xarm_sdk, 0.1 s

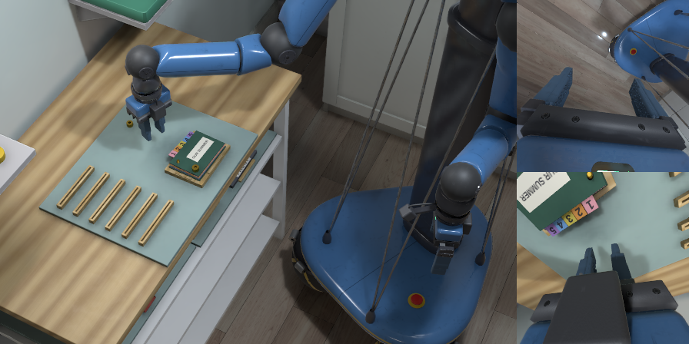R 543 -389 66, 0 0 -100, 100 6 0, 28. L 267 282 105, 3 -1 -100, -69 -72 -1, 94. Base. Camera 1164 850 1607, -38 -50 -78, -80 61 0
right.set_servo_cartesian([543.2, -388.7, 65.9, 179.8, -0.2, 93.5])
right.set_gripper_position(258)
left.set_servo_cartesian([266.8, 282.1, 105.4, -179.4, -1.6, -43.9])
left.set_gripper_position(850)
base.move(0.0, 0.0, 0.0)

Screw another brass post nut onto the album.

right.set_servo_cartesian([550.5, -437.6, 57.8, 179.9, 0.2, 101.3])
left.set_servo_cartesian([266.8, 282.0, 105.4, -179.3, -1.6, -43.9])
base.move(0.0, 0.2, 0.0)
